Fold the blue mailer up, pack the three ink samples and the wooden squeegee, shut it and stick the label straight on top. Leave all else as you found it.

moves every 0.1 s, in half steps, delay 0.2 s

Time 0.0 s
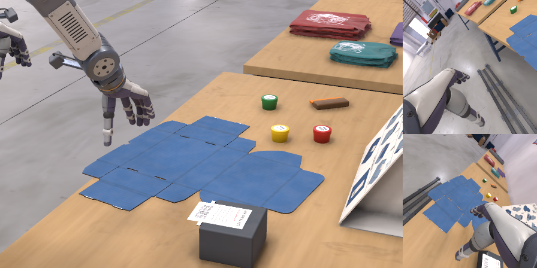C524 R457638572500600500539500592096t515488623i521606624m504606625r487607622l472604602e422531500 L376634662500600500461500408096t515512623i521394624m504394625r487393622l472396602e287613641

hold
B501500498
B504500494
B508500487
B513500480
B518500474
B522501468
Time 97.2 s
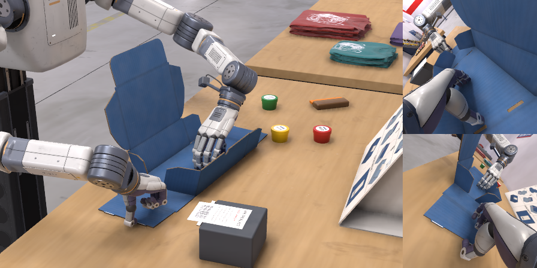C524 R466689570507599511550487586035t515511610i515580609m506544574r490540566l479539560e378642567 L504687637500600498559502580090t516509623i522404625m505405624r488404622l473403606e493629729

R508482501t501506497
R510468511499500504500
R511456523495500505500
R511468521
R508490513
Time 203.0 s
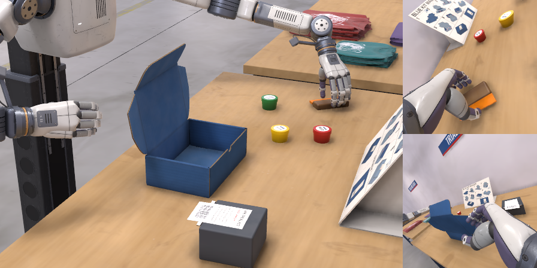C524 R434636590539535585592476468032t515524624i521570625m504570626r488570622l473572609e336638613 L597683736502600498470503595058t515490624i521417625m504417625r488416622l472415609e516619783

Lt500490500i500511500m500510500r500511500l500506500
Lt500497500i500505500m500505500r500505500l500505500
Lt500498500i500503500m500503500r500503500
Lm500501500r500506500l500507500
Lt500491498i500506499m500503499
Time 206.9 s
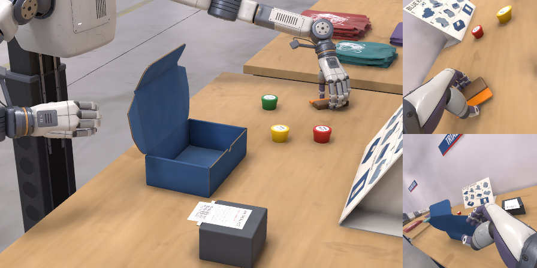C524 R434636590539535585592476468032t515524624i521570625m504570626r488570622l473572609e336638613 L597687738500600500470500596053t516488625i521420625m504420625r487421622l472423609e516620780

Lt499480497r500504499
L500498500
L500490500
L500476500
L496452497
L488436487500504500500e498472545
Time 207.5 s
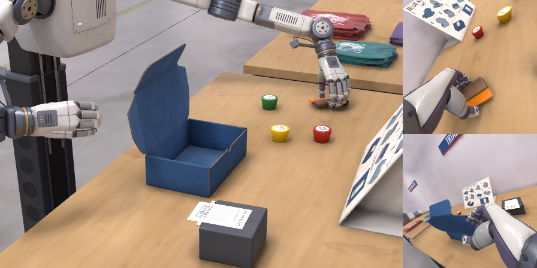C524 R434636590539535585592476468032t515524624i521570625m504570626r488570622l473572609e336638613 L597685738499600500470500596053t516488624i521421625m504420625r487421621l472423609e516619782

L468432468500512500500e498470547
L447440447500520500500
L427448423500528500500
L416456412500532500500
L409460407500534500500
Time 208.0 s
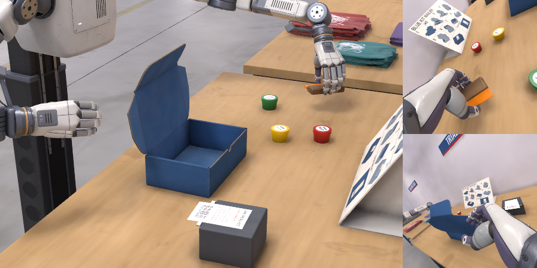C524 R434636590539535585592476468032t515524624i521570625m504570626r488570622l473572609e336638613 L587670728500600500482500598053t516488624i521421625m504420625r487421621l472424609e515614792

L407460405498534500500e507488493
L407468405498530502500
L406478403500526502500
L406492403500522500500
L404498400500522500500
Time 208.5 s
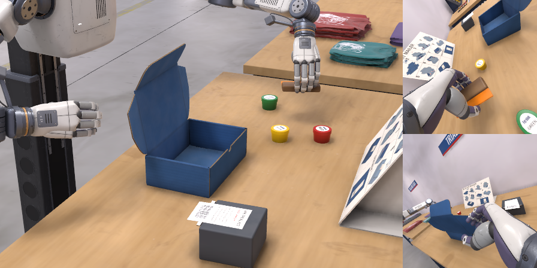C524 R434636590539535585592476468032t515524624i521570625m504570626r488570622l473572609e336638613 L562661702500600501511499599053t516488624i521421625m504420625r487421621l472424609e516612790

L406500403500520500500e510506450
L406500401500520502500e509502444
L406500403498520500500
L404500402498520500500t498480497i500511499m500505499r501504500
L404500402498520500500
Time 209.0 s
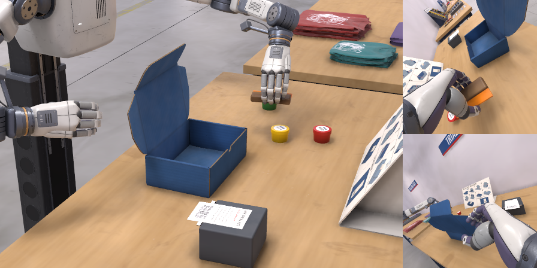C524 R434636590539535585592476468032t515524624i521570625m504570626r488570622l473572609e336638613 L540661680500600501527499596053t516488624i521421625m504420625r487421621l472424609e518614777

L404500402500520500500
L404500402500520500500e496500410
L404500402500518500500
L411506409498516500500
L419520418500516500500
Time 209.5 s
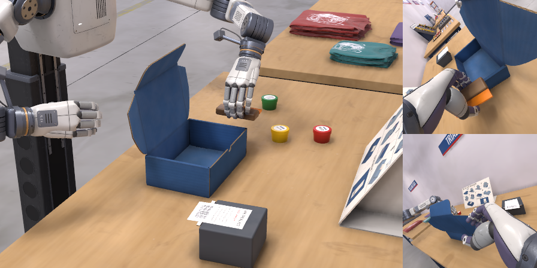C524 R434636590539535585592476468032t515524624i521570625m504570626r488570622l473572609e336638613 L516661655501600500543499590053t514488624i521421625m504420625r488421622l472424609e518615756

L441542439500510500500
L460562459500506500500
L479578479e479534479
L491582491e482534488
L496572497498500500500t501480497e485532494
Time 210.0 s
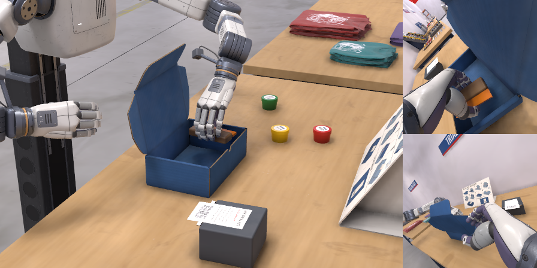C524 R434636590539535585592476468032t515524624i521570625m504570626r488570622l473572609e336638613 L502673641500600501551499586053t514488624i521421625m504420625r488421622l472424609e512622741

L498558500
L500536500
L502520500
L500508500
hold
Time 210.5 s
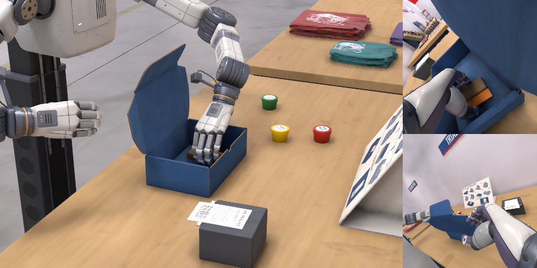C524 R434636590539535585592476468032t515524624i521570625m504570626r488570622l473572609e336638613 L502686640500600500551500586053t515488624i521421625m504420625r488421622l472424609e509628740

R500500500
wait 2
Lt500490499i500506500m500502500r500502500
Lt500501500i500501500m500501500r500501500
Lt500502500i500498500m500498500r500498500l500498500
Lt500503500i500496500m500496500r500495500l500496500
Lt500502500i500496500m500496500r500496500
Ll500497500
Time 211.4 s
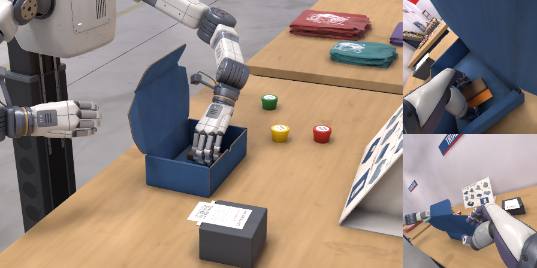C524 R434636590539535585592476468032t515524624i521570625m504570626r488570622l473572609e336638613 L502686640500600500551500586058t515492624i521420625m504419625r488419622l473422609e509628740

Li500497500
Li500497500m500499500
L500492500i500497500
L500474500i500497500
L502444498t500499500m500499500r500498500l500494500
L500420498l500496500
L500418500t500504500i500495500m500495500r500494500l500493500
